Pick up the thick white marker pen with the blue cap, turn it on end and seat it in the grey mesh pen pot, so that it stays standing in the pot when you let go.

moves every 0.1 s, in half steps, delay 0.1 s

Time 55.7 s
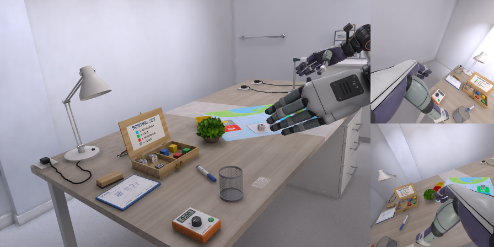C518 R614549531425559471466503594093t515490622i521603619m504605623r487605619l472601598e710580547 L550541390476557579595497531093t515510622i521397619m504395623r487394619l472399598e596585322

hold
Lm500501500
Li498500500m500515501r500508502l500502501
Li496500500m500539494r500536501l501519507
Li495500500m501558477r501558485l504543503
Lm502552466r503561465l509561482
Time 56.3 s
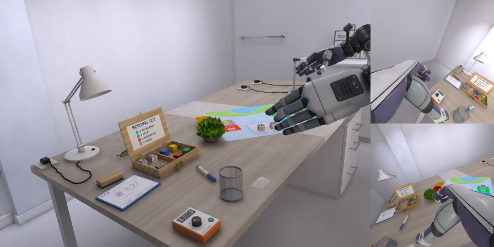C518 R614549531425559471466503594093t515490622i521603619m504605623r487605619l472601598e710580547 L550541390476557579595497531086t515510622i519397619m504421622r487416622l472409603e596585322

Lm502531470r504540462l509549468
Li499500500r503517471
Lm501503493l503508483
hold
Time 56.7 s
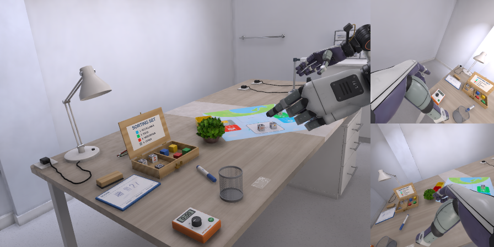C518 R614549531425559471466503594093t515490622i521603619m504605623r487605619l472601598e710580547 L550541390476557579595497531065t515510622i516397619m506463589r491468582l481466575e596585322

L494514503t500496500i500503501r500501497l501501497
L482540507t500492500i500506502
R500500500 L469566517t500490500i500509503l501500499
L462582527t500489500i499510503
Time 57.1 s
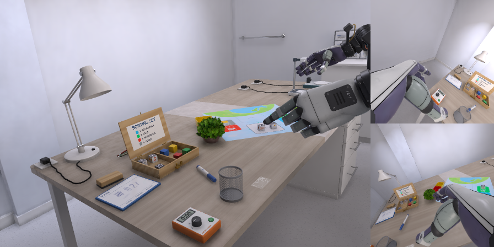C518 R614549531425559471466503594093t515490622i521603619m504605623r487605619l472601598e710580547 L547547391476557579595497531057t515504622i516401620m507463587r491469578l481468571e592590323

L460586542t500490496i499510497
L462586555t500489489i500511491e453584552
R501498499 L468580564t500490487i501511485e482562527
L472572571t501491488i502510486e492544517
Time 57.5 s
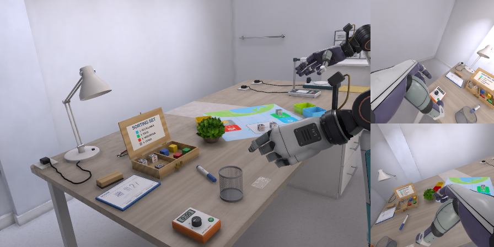C518 R614549531425559471466504594093t515490622i521603619m504605623r487605619l472601598e710580547 L538566402476557579595497531036t515490615i515415616m507463587r491469578l482468571e578611336

L475562582i501504493e493522513
L479556589t501495496i501504496e493504510
L483546585496500499500t500499500i500499500e482490524
L487534575492500497500t500494499i500505498m500501498r500500498l501500499e468494544
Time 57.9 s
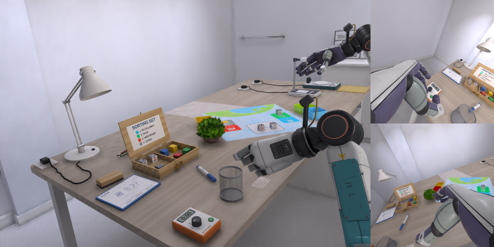C518 R615549531425559471466503594093t515490622i521603619m504605623r487605619l472601598e710580547 L533580420476558578595497531024t517482606i517422606m507463587r491469578l482468571e576617339

L490526572489500497500t500498499i500502500m499500500r500500499l501500500e458502565
L490526581483500494500t500496499i500505499m500500499
L492528596479498493500t500501500i500500501m500500501e449488605
L493528606476498493500t500501500e458468602
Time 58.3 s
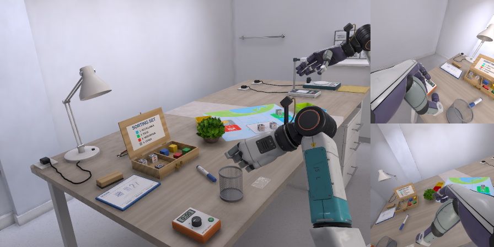C518 R614549531425559471466503594093t515490622i521603619m504605623r487605619l472601598e710580547 L531587438478567571595497532019t516479606i517426605m506464586r491469578l482468570e567616353

L494524607475500492500t500501499i500499500e466456596
L497524607475500492500t500500499e475446593
L499526603473498493500e483444591
L499528606472498492500e492438593
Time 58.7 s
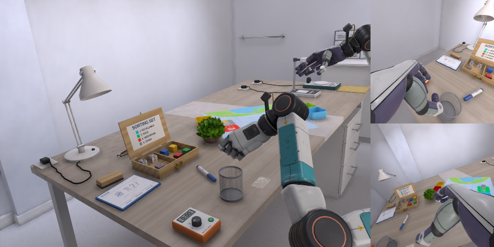C518 R614549530425559471466503594093t515490622i521603619m504605623r487605619l472601598e709580547 L530593461482581556594498533020t516479605i517425605m506464587r491469578l482468570e559607375

L499530612472500492500e500434599
L497534610470500490500e510434603
L497540605469500489500e520440610
L497546593467500490500e526466616
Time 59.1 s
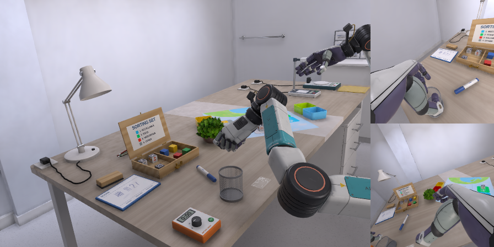C518 R615549531425559471467503594093t515490622i521603619m504605623r487605619l472601598e710580547 L529602487490594532594499535020t516479605i517425605m506464587r491469578l482468570e561589404

R500498497 L496554581466498489500e533488615
R494500497 L492560557473498490500
L493548533484500496500
L496534513493500499500
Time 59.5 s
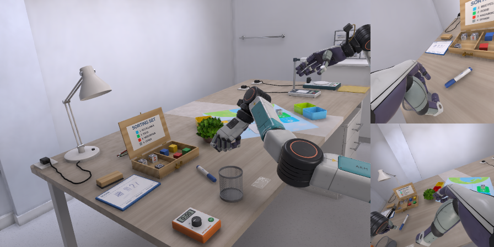C518 R615549531425559471466504594093t515490622i521603619m504605623r487605619l472601598e710580547 L529612499495599513593500536020t516479605i517425605m506464587r491469578l482468570e566588422

hold
L501502501
hold
hold
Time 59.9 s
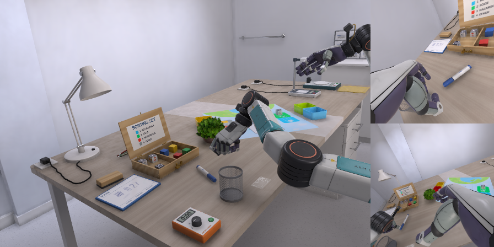C518 R615549531425559471466503594093t515490622i521603619m504605623r487605619l472601598e710580547 L528615500495599511593501536020t516479605i517425605m506464587r491469578l482468570e567590425

hold
L476514501501502499500t500498499i500502500
L452532506t501496499i501505500
L448558507501502501500t501495499
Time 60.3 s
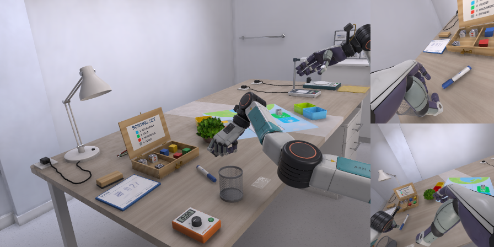C518 R615549531425559471466503594093t515490622i521603619m504605623r487605619l472601598e710580547 L523619501496599512594499535017t517478604i517427605m506464587r491469578l482468570e567591425

L455572506503504503500t500497499i500503499m500500499
L469574500t501492498i501508497m500501497r500501497l501500498
R499498499 L486564497t500499500i500501500m500499500r500500501l500500501e493530490
L499558499t500498499i500504499m500500499r500500499l501500500e494524489
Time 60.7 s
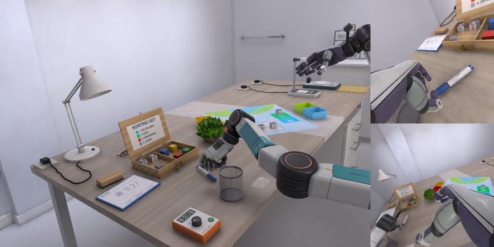C518 R614549531425559471466504594093t515490622i521603619m504605623r487605619l472601598e710580547 L516635502495599513594500533007t517471603i518433604m506465585r491469577l482468569e565599425

L500552497t500503501i499497502m500499502r500499501l500499502
L500540497500502500500
L501524499
L500510500l501500500
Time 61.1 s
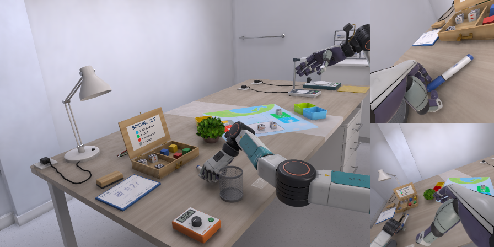C518 R614549531425559471466504594093t515490622i521603619m504605623r487605619l472601598e710580547 L516644501495599513595500533011t517474604i517431605m506464587r491468578l481468571e565603424

L500502500
hold
hold
Lt500497500i500503500
L500504500t500495500i501504500
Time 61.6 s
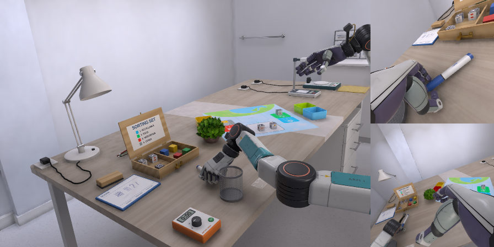C518 R614549531425559471466503594093t515490622i521603619m504605623r487605619l472601598e710580547 L516644501495599513595500533012t517474604i517431605m506464587r492468578l482468571e564604423

Li501504500
Li500504500
Lt500498500i500504500
Li500504500
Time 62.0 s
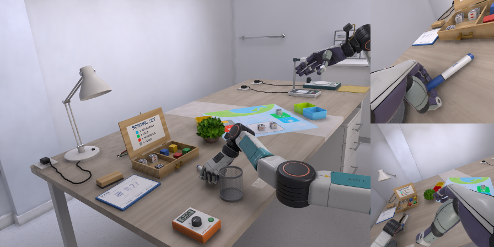C518 R614549531425559471466503594093t515490622i521603619m504605623r487605619l472601598e710580547 L515644501495599513595500533005t517470604i518436605m506464587r492468578l482468571e564604423

Lt500502500i500501500
L503504500t501497498i501503498m500501498r500501498l501500499
Lt501492497i501507496m500502496r500501496l501501496
R504498499 Lt502490496i502509495m500502496l502501496
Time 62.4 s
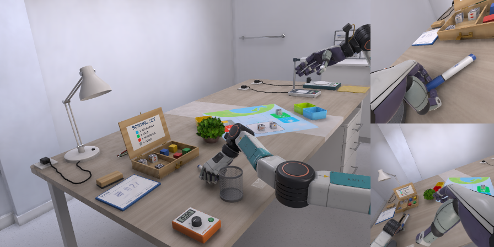C518 R614549531425559471466504594093t515490622i521603619m504605623r487605619l472601598e710580547 L515644502495599513595500532003t517469603i519438604m507464586r492469578l482468570e564604424

Lm500502496r500501496l502501496
L500500497t501490497i502510496m500502496r500501496l502500496
L499500499m500501496r500501496l501501496
L497500497m500501496r500501496l501501496
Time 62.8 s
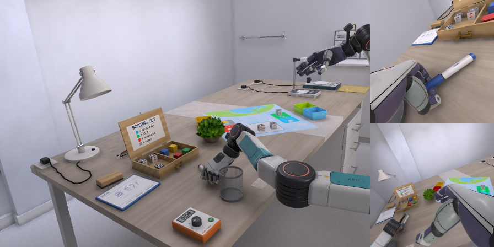C518 R615549531425559471466504594093t515490622i521603619m504605623r487605619l472601598e710580547 L516645502495599513595500532000t518466603i519440603m507467580r492470573l483469564e564604424

Li501510495m500501496r500501496l501501496
Lm500501496r500501496
L501500504i502511494m500501496r500501496l500500498
L501490501t500491495m500501496r500501496l500499498
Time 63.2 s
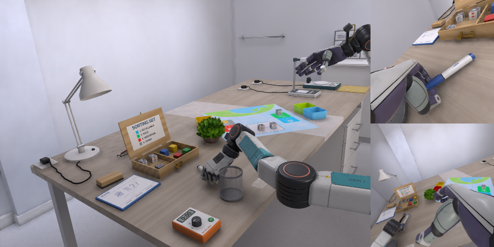C518 R614549530425559471466503594093t515490622i521603619m504605623r487605619l472601598e710580547 L516644501495599513594500533000t518466603i519439604m507468575r492471569l484470559e564604423

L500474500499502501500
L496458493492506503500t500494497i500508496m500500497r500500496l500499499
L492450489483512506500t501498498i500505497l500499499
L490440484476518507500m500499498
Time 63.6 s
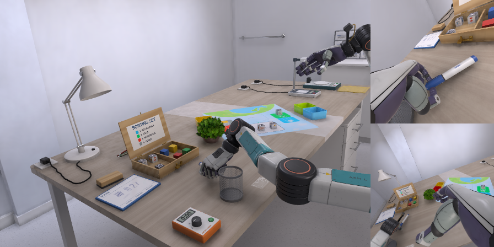C518 R615549531425559471466503594093t515490622i521603619m504605623r487605619l472601598e710580547 L515638500494599508596503529000t518466604i518439605m507468571r492472566l483469557e565602424

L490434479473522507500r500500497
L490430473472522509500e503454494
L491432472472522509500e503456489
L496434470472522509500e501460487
